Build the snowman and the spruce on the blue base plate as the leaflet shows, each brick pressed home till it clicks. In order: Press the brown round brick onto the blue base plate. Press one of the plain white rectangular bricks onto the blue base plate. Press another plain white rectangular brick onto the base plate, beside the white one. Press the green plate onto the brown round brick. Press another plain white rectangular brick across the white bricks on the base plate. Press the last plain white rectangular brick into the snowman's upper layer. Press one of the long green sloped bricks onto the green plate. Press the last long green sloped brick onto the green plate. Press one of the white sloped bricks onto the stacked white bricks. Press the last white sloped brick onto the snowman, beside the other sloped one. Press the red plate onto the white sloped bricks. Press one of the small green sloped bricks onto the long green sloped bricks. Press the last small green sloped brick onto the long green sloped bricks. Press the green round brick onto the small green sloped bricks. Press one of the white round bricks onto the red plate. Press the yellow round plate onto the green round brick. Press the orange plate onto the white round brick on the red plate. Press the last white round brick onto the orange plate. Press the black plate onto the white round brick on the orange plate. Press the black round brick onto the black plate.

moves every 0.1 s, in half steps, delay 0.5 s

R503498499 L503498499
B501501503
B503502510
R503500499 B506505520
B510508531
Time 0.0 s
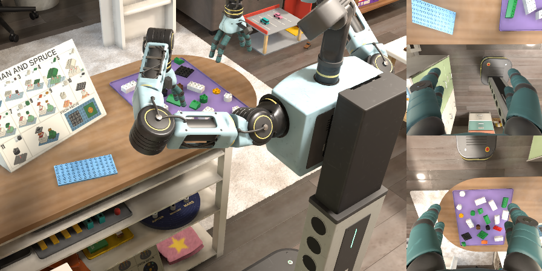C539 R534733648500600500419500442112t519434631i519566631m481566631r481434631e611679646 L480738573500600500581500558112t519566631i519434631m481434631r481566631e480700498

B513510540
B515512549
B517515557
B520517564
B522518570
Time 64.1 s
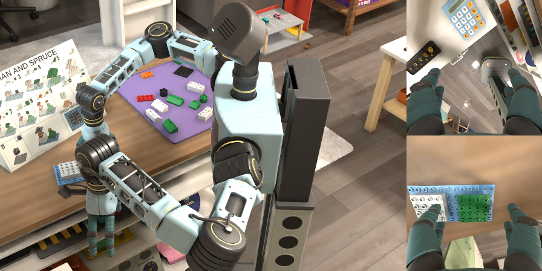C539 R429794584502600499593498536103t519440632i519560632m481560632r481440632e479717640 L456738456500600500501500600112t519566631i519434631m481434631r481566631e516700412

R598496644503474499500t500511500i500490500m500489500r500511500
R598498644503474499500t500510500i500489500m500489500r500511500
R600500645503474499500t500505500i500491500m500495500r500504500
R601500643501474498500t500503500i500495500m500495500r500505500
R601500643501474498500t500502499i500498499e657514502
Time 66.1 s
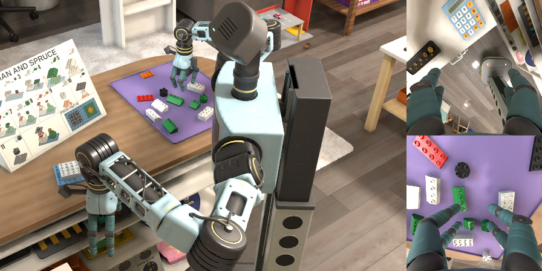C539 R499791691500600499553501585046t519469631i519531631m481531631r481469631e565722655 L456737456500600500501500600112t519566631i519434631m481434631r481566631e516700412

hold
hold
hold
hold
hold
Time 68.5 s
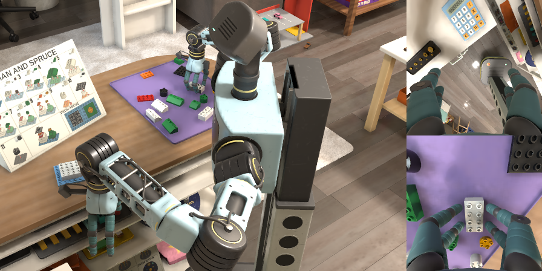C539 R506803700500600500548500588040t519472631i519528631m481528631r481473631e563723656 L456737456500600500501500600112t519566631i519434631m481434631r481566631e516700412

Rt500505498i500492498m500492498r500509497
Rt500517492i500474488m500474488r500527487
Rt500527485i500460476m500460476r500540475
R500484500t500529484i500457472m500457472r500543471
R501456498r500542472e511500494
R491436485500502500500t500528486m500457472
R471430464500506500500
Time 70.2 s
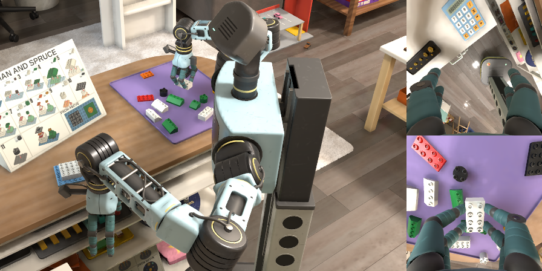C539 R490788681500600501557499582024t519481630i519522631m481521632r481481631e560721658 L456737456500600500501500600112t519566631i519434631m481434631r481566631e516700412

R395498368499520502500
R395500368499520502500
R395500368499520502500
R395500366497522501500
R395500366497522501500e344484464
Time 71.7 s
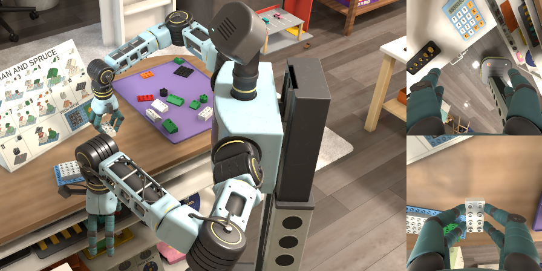C539 R428788605501600500586499551024t519481630i519522631m481521631r481481631e485715646 L456737456500600500501500600112t519566631i519434631m481434631r481566631e516700412

R444516427500512504500
R463516452
R480514475
R491510490499502502500
hold
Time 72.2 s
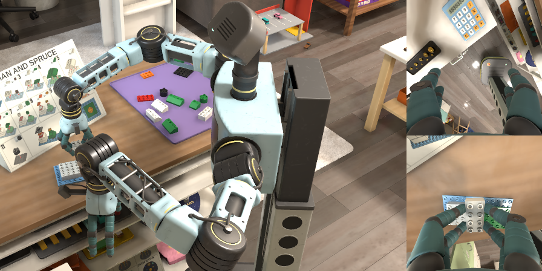C539 R406789579501600500592499538024t519481630i519522631m481521631r481481631e468718622 L456738456500600500501500600112t519566631i519434631m481434631r481566631e516700412

hold
hold
hold
hold
hold
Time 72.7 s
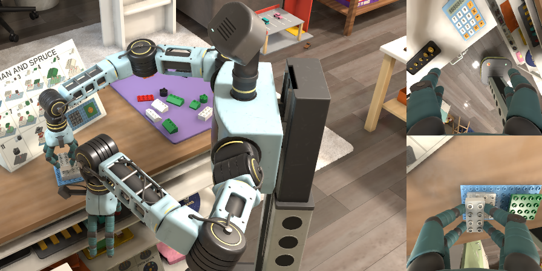C539 R402792573500600500594499535024t519481630i519522631m481521631r481481631e465721613 L456738456500600500501500600112t519566631i519434631m481434631r481566631e516700412

R503498503
R504498506
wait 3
Rt500526488i500457471r500541473
hold
hold
R500510500501500498500
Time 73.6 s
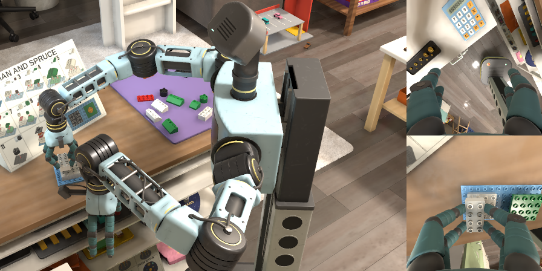C539 R402792573500600500594500535024t519481630i519522631m481521631r481481631e465721613 L456738456500600500501500600112t519566631i519434631m481434631r481566631e516700412

R500520500502500494500
R500522500
R502518501
R502510501
hold
hold
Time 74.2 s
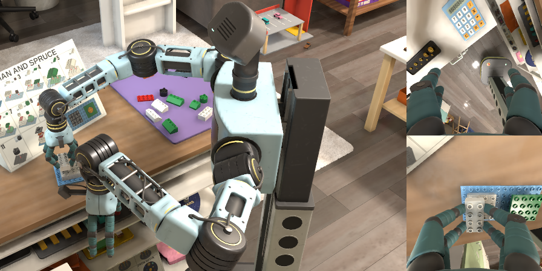C539 R401793573501600500594499535024t519481630i519521631m481521631r481481631e465721612 L456737456500600500501500600112t519566631i519434631m481434631r481566631e516700412

hold
hold
R504502502
R504504502
R504506502
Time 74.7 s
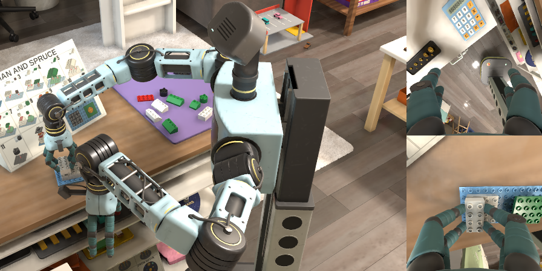C539 R401796573503600501594497535024t519481630i519521631m481521631r481480631e465723610 L456738456500600500501500600112t519566631i519434631m481434631r481566631e516700412

R503508503
R503514503
R504520502
R504528502
R504536502500498500500
R501536503
Rt500529485i500458474m500458473r500542472
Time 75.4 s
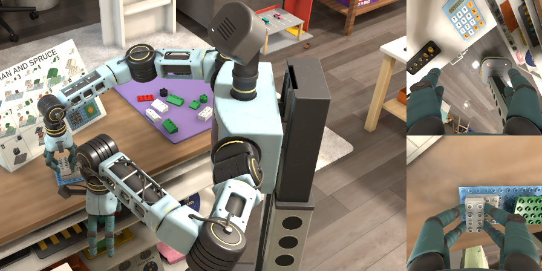C539 R401797573503600501594497535024t519481630i519521631m481521631r481481631e465723610 L456737456500600500501500600112t519566631i519434631m481434631r481566631e516700412

R501518503
R501506503
R503502503
hold
hold
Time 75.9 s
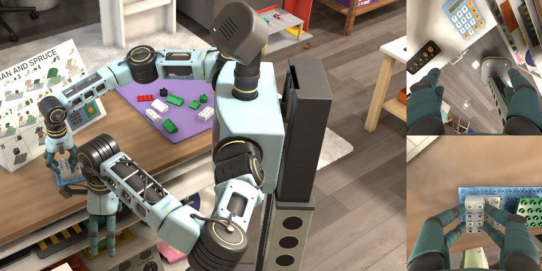C539 R401798573502600501593498536024t519481630i519521631m481521631r481480631e465725609 L457737456500600500501500600112t519566631i519434631m481434631r481566631e516700412

hold
hold
R502498501
hold
hold
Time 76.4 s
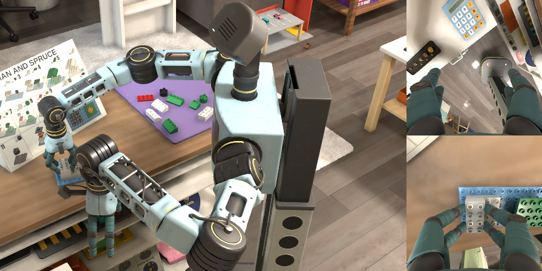C539 R401798573502600501593497536024t519481630i519522631m481521631r481481631e465724610 L456738456500600500501500600112t519566631i519434631m481434631r481566631e516700412

hold
Rt500518493i500472488m500472488r500528487
Rt500503499i500495499m500495499r500505499
Rt500498500i500502500m500502500r500498500
R503500503t500496500i500503500m500503500r500496500
Rt500495500i500505500m500505500r500494500
Rt500494501i500505500m500505500r500493500
Ri500503500m500503500r500495500
Ri500501500
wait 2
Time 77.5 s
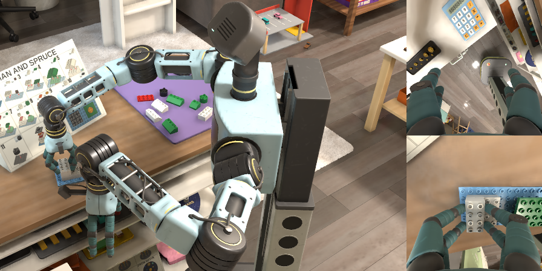C539 R401798573503600501593497536032t519477630i519526631m481525631r481477631e465724610 L456737456500600500501500600112t519566631i519434631m481434631r481566631e516700412

R504476502
R504452502
R504432502
R502426501
R502444501
R502466501
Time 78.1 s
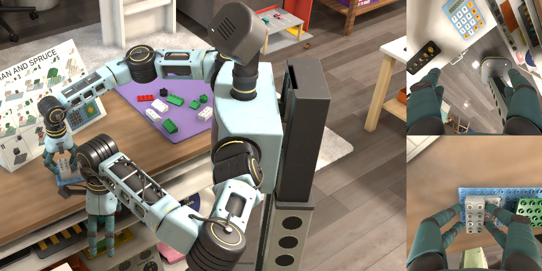C539 R401798573503600501593497536040t519473631i519528631m481528631r481472631e465724610 L456738456500600500501500600112t519566631i519434631m481434631r481566631e516700412

hold
hold
hold
hold
B503503495
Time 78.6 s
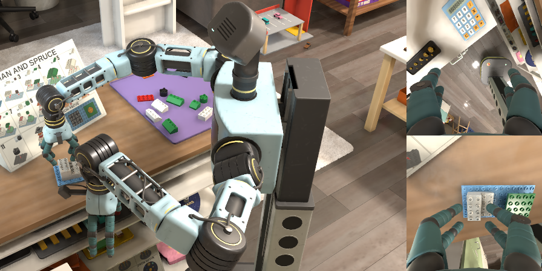C539 R401786573502600501593498536040t519472631i519528631m481528631r481472631e465718612 L456737456500600500501500600112t519566631i519434631m481434631r481566631e516700412

B513510483
B525519467
B532524458
B530524461
B521516473
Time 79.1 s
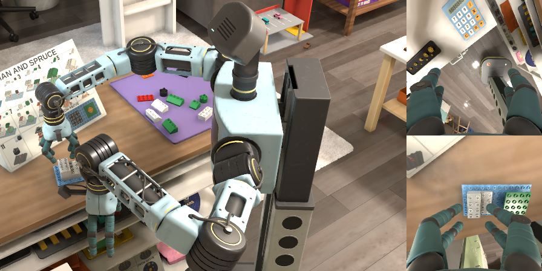C539 R401785574502600501594498535040t519472631i519528631m481528631r481472631e465718612 L455737457500600500502500600112t519566631i519434631m481434631r481566631e515700412

hold
hold
hold
hold
hold
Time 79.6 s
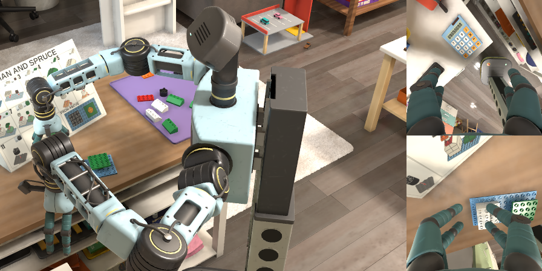C539 R391787581503600501597496524040t519472631i519528631m481528631r481472631e461718612 L430739457501600500513499599112t519566631i519434631m481434631r481566631e486700407

hold
hold
hold
hold
hold
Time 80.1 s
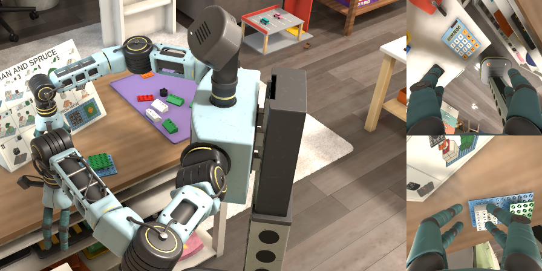C539 R393786582503600501597497524040t519472631i519528631m481528631r481472631e461718612 L432738459500600500514500599112t519566631i519434631m481434631r481566631e486700408

hold
R530484517500496500500t500490500i500509500m500509500r500491500
R562470534498490499500t500480500i500519500m500519500r500481500
R597464558497484501500
R624466573496480500500
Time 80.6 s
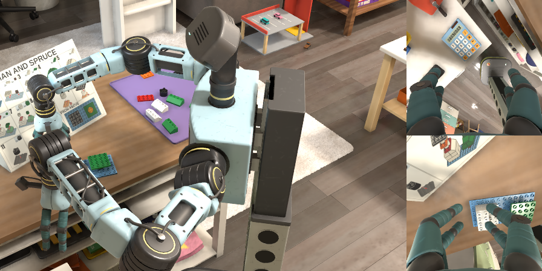C539 R393785582503600501597497524040t519472631i519528631m481528631r481472631e461718613 L432737459500600500514500599112t519566631i519434631m481434631r481566631e486700407

R640476580494478498500
R648484583495476496500
R651492584495474496500
R651496584495474496500
R651498584495474496500
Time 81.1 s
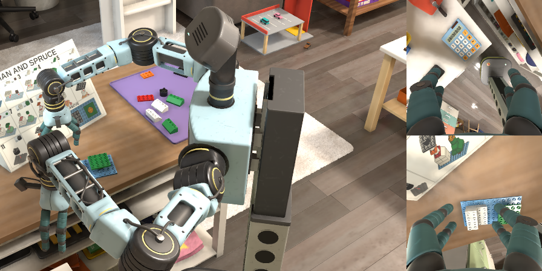C539 R404781589501600500595499530075t519454631i519545631m481545631r481455631e469715627 L432738459500600500514500599112t519566631i519434631m481434631r481566631e486700407

R652500582495474496500
R652500582496474494500
R652500582496476494500
R652500582496476494500
R652500582496476494500
